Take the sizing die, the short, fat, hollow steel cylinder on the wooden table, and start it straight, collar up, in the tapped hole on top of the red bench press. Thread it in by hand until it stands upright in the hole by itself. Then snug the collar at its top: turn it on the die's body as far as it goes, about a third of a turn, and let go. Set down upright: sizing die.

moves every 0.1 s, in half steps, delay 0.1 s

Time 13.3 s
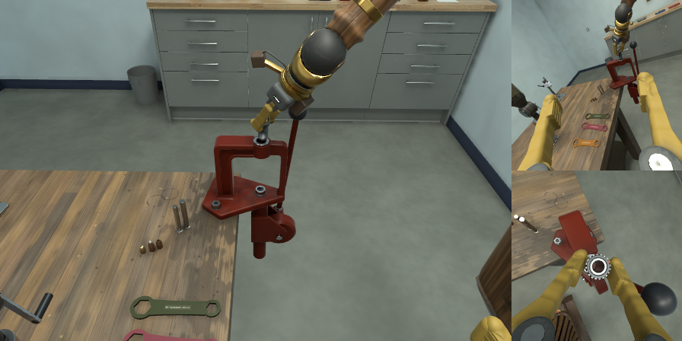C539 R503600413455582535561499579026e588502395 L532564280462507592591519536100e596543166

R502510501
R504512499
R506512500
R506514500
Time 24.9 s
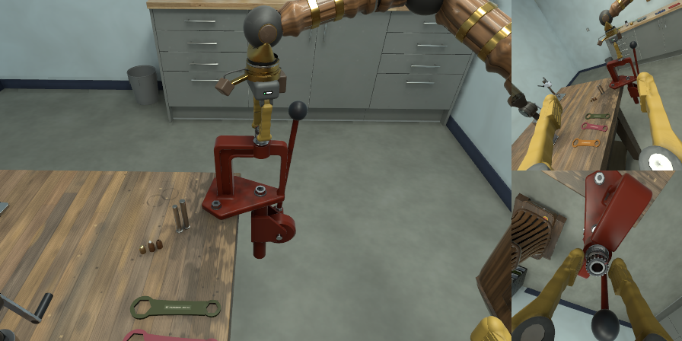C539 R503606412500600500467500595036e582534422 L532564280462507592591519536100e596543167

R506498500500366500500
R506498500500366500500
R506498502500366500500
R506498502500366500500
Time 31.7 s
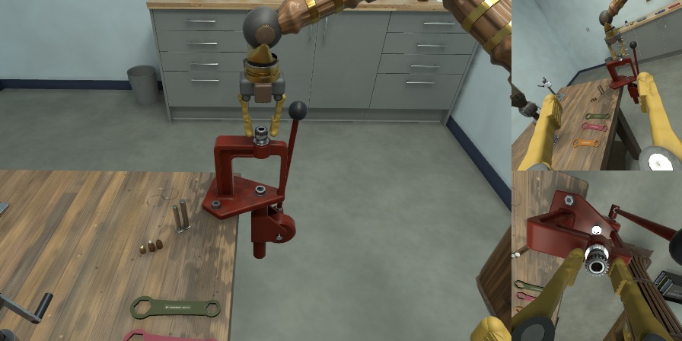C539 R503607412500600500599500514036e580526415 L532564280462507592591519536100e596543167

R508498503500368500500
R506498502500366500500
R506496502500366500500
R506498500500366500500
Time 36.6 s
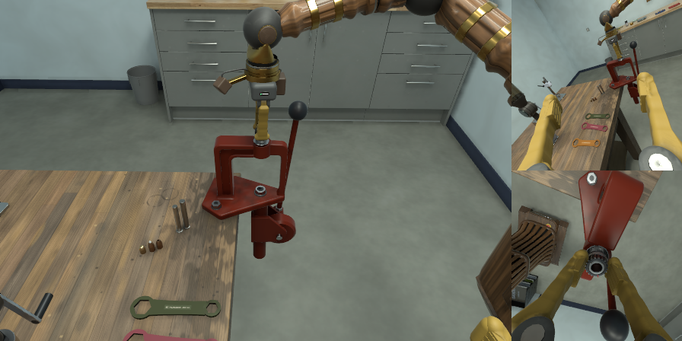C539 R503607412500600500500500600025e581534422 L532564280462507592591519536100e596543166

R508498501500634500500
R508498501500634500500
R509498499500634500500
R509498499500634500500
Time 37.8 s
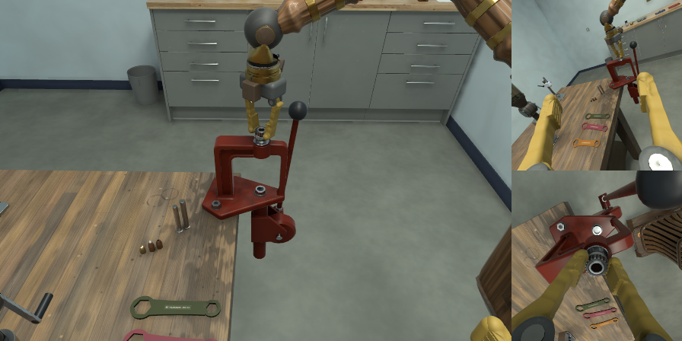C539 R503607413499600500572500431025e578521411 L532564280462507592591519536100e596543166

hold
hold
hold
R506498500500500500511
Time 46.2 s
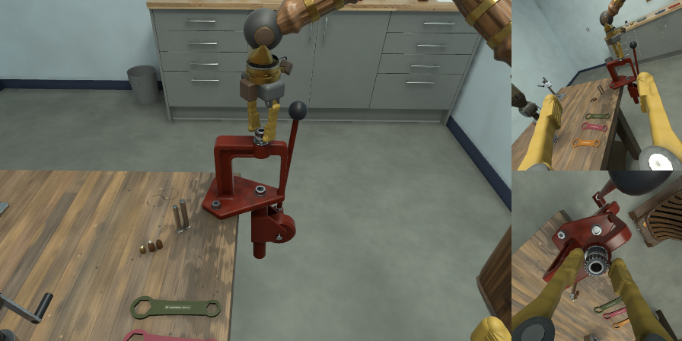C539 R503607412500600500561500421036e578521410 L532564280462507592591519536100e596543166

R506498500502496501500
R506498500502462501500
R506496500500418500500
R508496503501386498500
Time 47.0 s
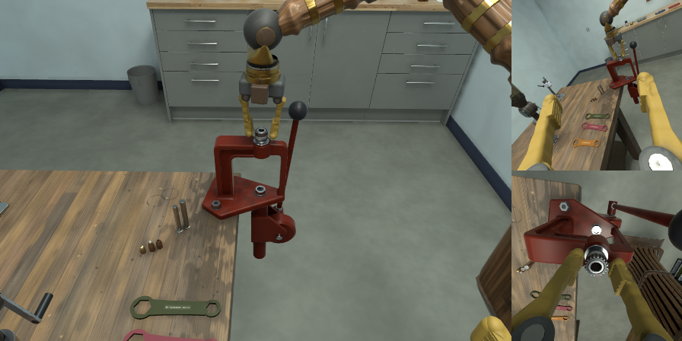C539 R503607412500600500600500495036e580526415 L532564280462507592591519536100e596543166

R506498502502368501500
R506498502500366500500
R508496501500366500500
R508498501500366500500
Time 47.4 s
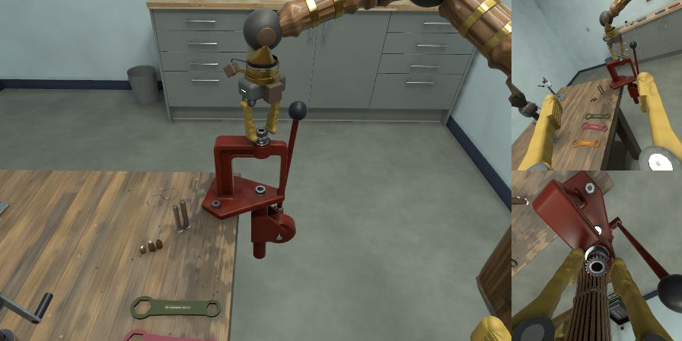C539 R503607412500600500575500567036e581530419 L532564280462507592591519536100e596543166

R506496500500368500500
R506498502500368500500
R506498502500368500500
R508498503500366500500
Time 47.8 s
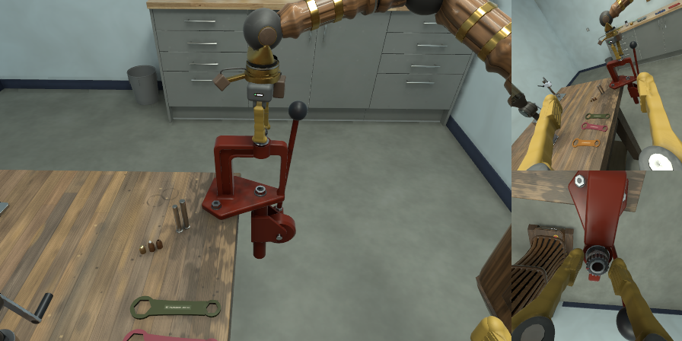C539 R503607412500600500506500600036e581534422 L532564280462507592591519536100e596543167

R508498501500366500500
R506498500500366500500
R506498500500366500500
R506498502502366501500
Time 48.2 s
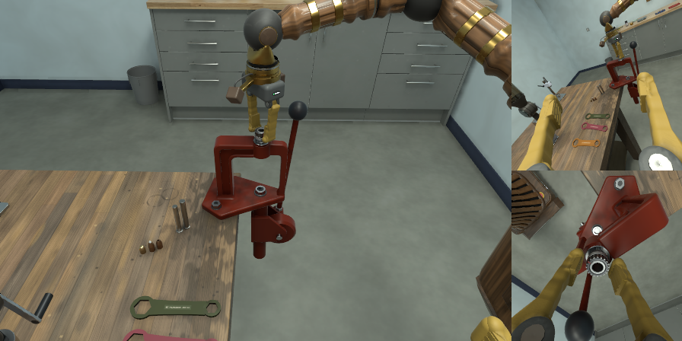C539 R503607412500600500433500575036e582538423 L532564280462507592591519536100e596543166

R506498502500366500500
R508498503500366500500
R506496500500368500500
R506498500500368500500
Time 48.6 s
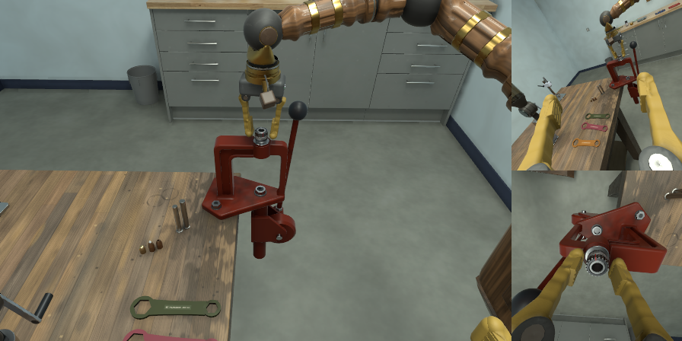C539 R503607412500600500400500506036e582540425 L532564280462507592591519536100e596543166

R506498500502366501500
R506498500500366500500
R506498500500366500500
R506498502500366500500
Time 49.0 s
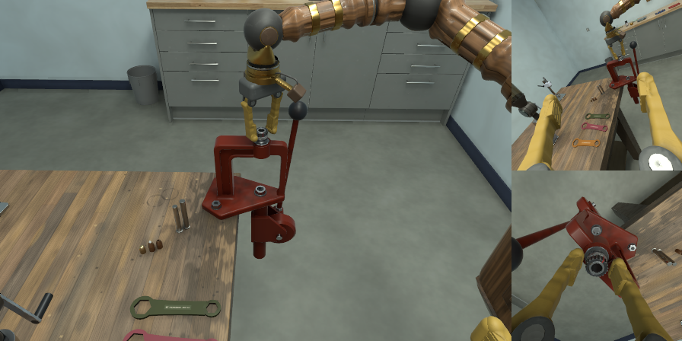C539 R503607412500600500425500433036e582542425 L532564280462507592591519536100e596543166

R506498500502372501500
R506498500503406499500
R506498500500448500500
R506498500500480500500
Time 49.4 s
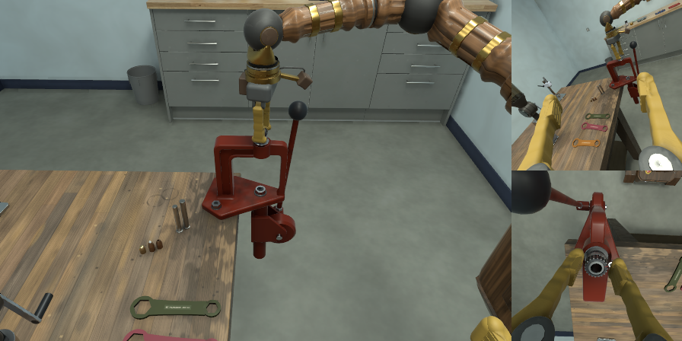C539 R503607412500600500482500402036e582544426 L532564280462507592591519536100e596543166

hold
hold
hold
R506498502500500500464
hold
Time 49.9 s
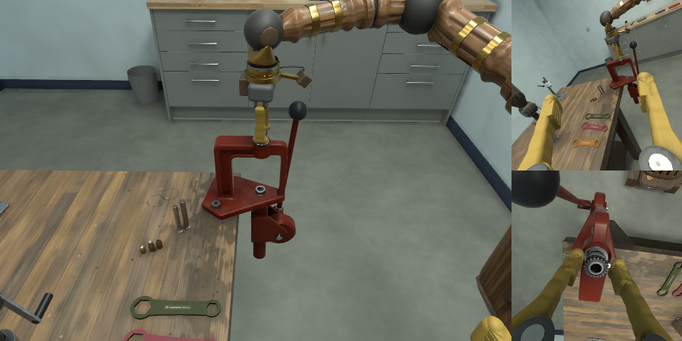C539 R503607412500600500487500401036e582544426 L532564280462507592591519536100e596543166

hold
R506498500
hold
hold
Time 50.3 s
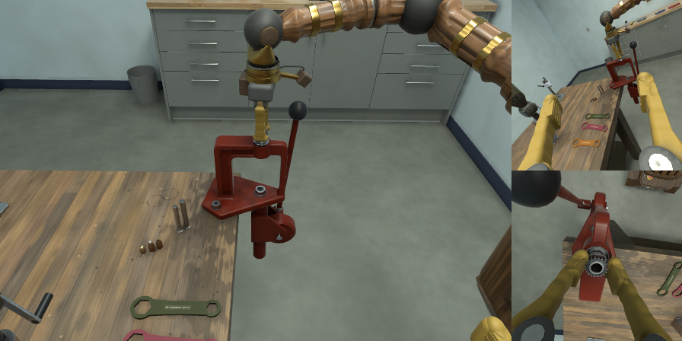C539 R503607412500600500488500401025e582544426 L532564280462507592591519536100e596543166

R506498500500520500500
R506498500500562500500
R506498500500600500500
R506498500500624500500
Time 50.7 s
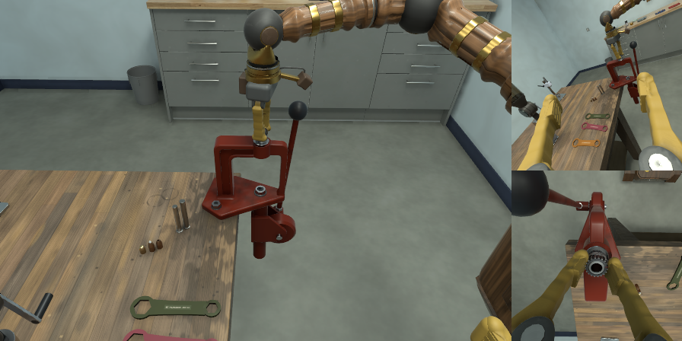C539 R503607412500600500468500405025e582544426 L532564280462507592591519536100e596543166

R506498500500630500500
R506498500500634500500
R506498500500634500500
R506498502500634500500
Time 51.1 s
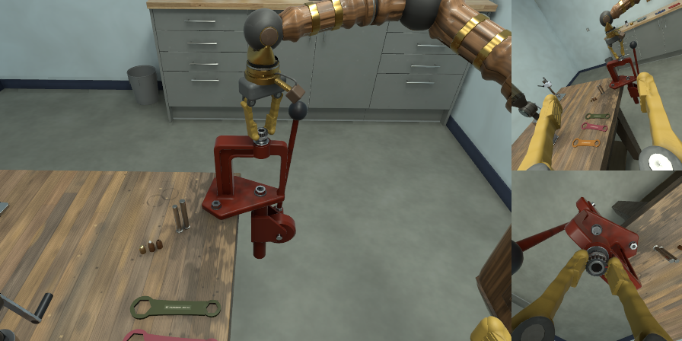C539 R503607412500600500412500453025e582542425 L532564280462507592591519536100e596543166

R506498502500634500500
R508498503500634500500e462488470
R508498503500634500500e462484468
R508498501500634500500
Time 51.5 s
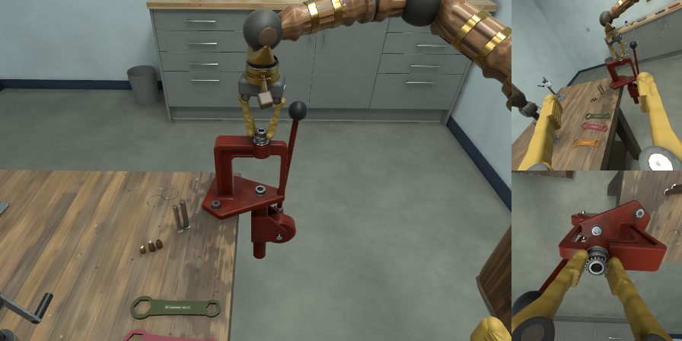C539 R503607412500600500404500529025e582540424 L532564280462507592591519536100e596543166

R508498501500634500500
R508498501500634500500
R508498501500634500500
R508498501500634500500
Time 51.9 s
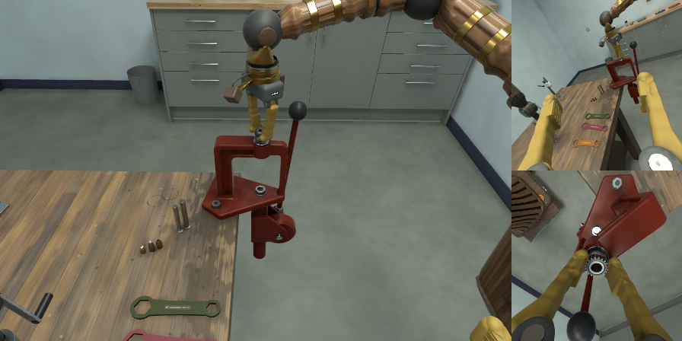C539 R503607412500600500453500588025e582537423 L532564280462507592591519536100e596543166

R508498501500636500500
R508498501500634500500
R508498501500634500500
R508498501500634500500
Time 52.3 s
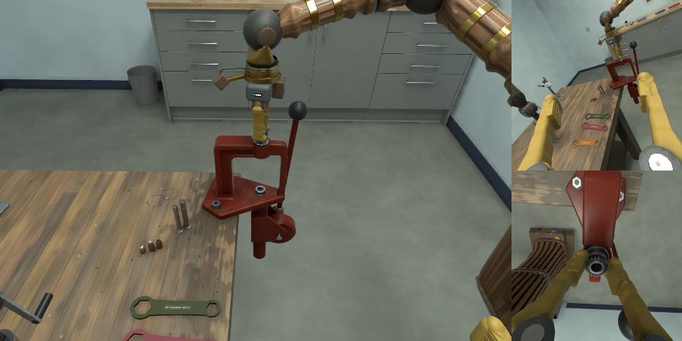C539 R503607413500600500529500596025e581534421 L532564280462507592591519536100e596543166

R509498499500634500500
R509498499500634500500
R509498499500634500500
R509498499500634500500e455486457
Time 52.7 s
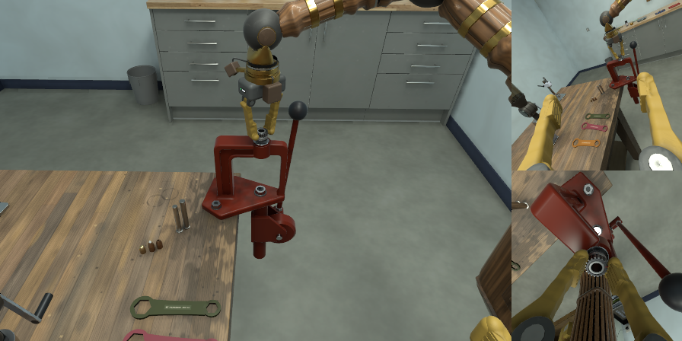C539 R503608413500600500588500547025e581531419 L532564280462507592591519536100e596543166

R509498499500634500500
R507498498500634500500
R507498498500634500500
R507498498500634500500
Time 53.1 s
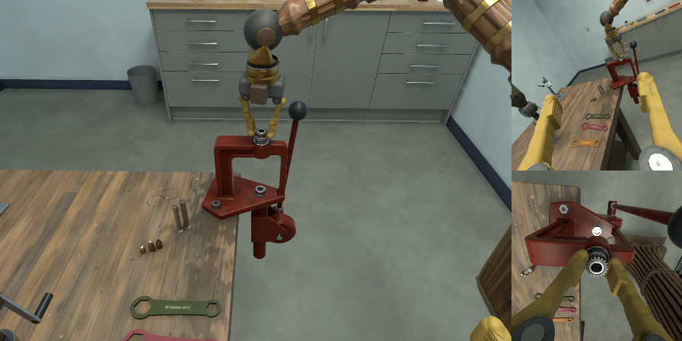C539 R503608413500600500596500471025e580526415 L532564280462507592591519536100e596543166

R507498498500614500500
R507498498501574498500
hold
hold
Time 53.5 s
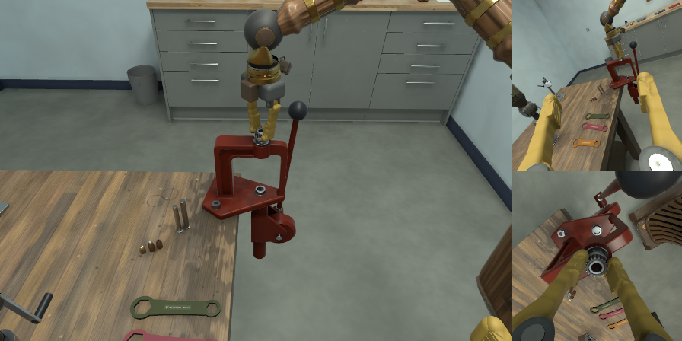C539 R503608413500600500563500422025e578522411 L532564280462507592591519536100e596543166

hold
R506498500500500500500
hold
R506498500500500500511
hold
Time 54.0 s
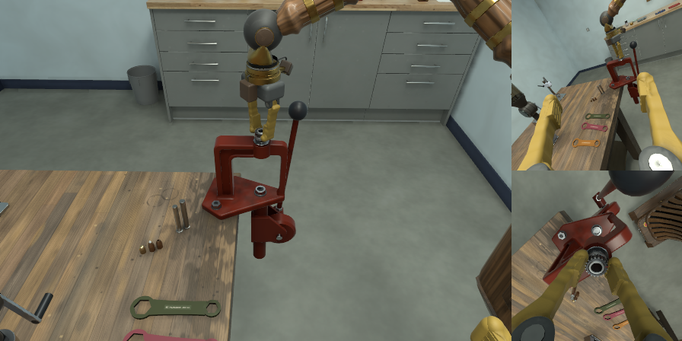C539 R503608413500600500561500421025e578522411 L532564280462507592591519536100e596543166

hold
hold
R504498499500494500500
R506496500500460500500
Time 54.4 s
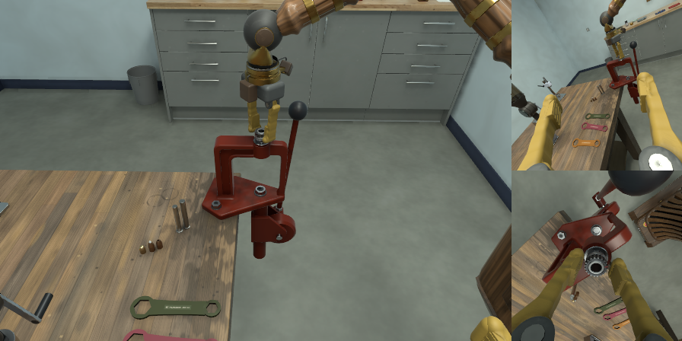C539 R503608412500600500561500421036e578522411 L532564280462507592591519536100e596543166

R506496500500418500500
R506496502502386501500
R506498502502372501500
R506498502500368500500
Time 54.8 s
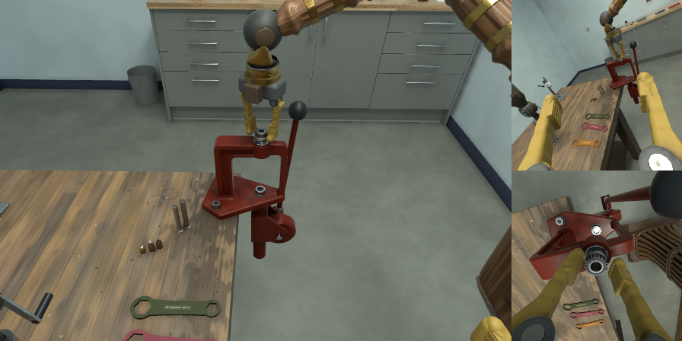C539 R503608412500600500590500457036e579524413 L532564280462507592591519536100e596543166

R506498502500368500500
R508498503500368500500
R508498503500368500500
R508496501500366500500
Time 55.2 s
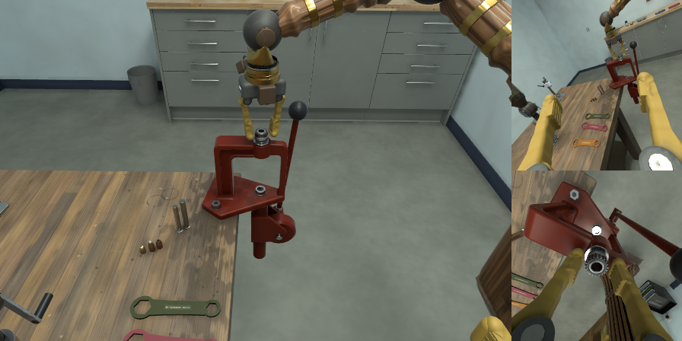C539 R503608412500600500594500533036e580529418 L532564280462507592591519536100e596543166

R506498500500366500500
R506496500500366500500
R506498502500368500500
R506498502500368500500
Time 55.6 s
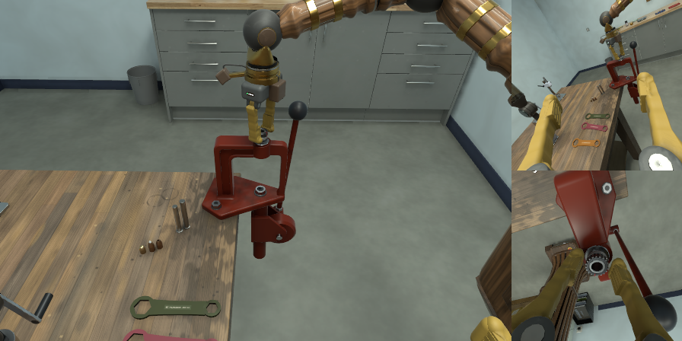C539 R503608412500600500543500590036e581533421 L532564280462507592591519536100e596543166

R506498502500366500500
R506498500500366500500
R506496500500366500500
R508498501500366500500
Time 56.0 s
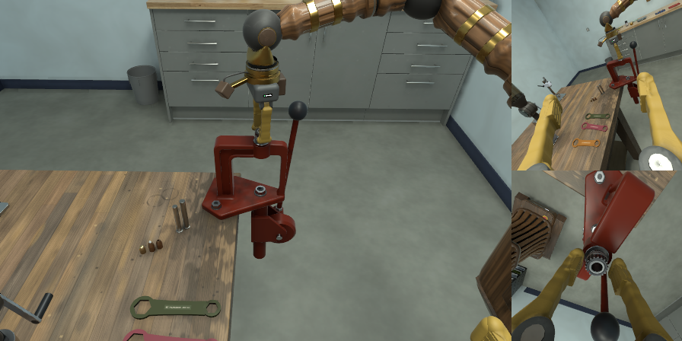C539 R503608412500600500467500594036e581537423 L532564280462507592591519536100e596543166

R508498503500366500500
R506498500500366500500
R506498500500368500500
R506498500500368500500
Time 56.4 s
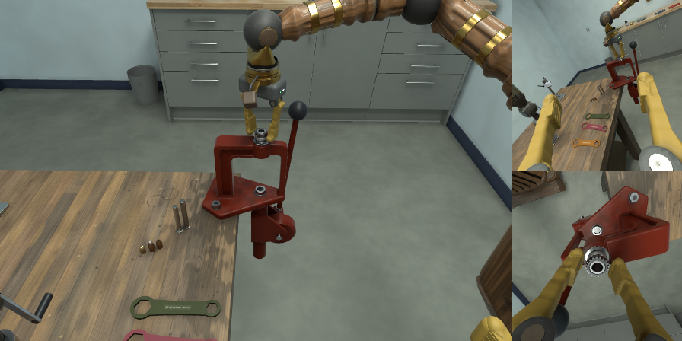C539 R503608412500600500410500543036e582539424 L532564280462507592591519536100e596543166

R506498500500366500500
R506498502500366500500
R506498502500366500500
R506498502500366500500
